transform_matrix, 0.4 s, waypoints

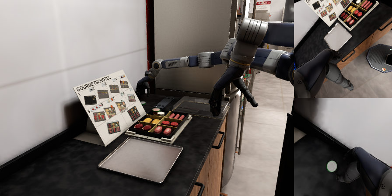R 559 -674 62, -1 0 -100, 82 -57 -1, 37, tips 15 11 125, 15 82 126, 6 44 74, -10 40 66, -21 39 60. L 303 185 272, -30 22 -93, -76 53 37, 96, tips 15 12 123, 21 -106 124, 4 -106 125, -13 -107 122, -28 -104 102. Base. Camera 624 888 549, -5 -95 -31, -100 7 -3
right matrix: 0.573 0.820 -0.007 0.559 0.820 -0.573 0.001 -0.674 -0.003 -0.006 -1.000 0.062; gripper: 0.037; thumb: 0.015 0.011 0.125; index: 0.015 0.082 0.126; middle: 0.006 0.044 0.074; ring: -0.010 0.040 0.066; little: -0.021 0.039 0.060
left matrix: -0.574 -0.761 -0.303 0.303 -0.819 0.531 0.220 0.185 -0.006 0.374 -0.927 0.272; gripper: 0.096; thumb: 0.015 0.012 0.123; index: 0.021 -0.106 0.124; middle: 0.004 -0.106 0.125; ring: -0.013 -0.107 0.122; little: -0.028 -0.104 0.102
base: 0.000 0.000 0.000

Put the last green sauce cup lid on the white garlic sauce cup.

right matrix: 0.573 0.820 0.001 0.570 0.820 -0.573 0.001 -0.659 0.001 0.000 -1.000 0.014; thumb: 0.014 0.011 0.125; middle: 0.006 0.044 0.073
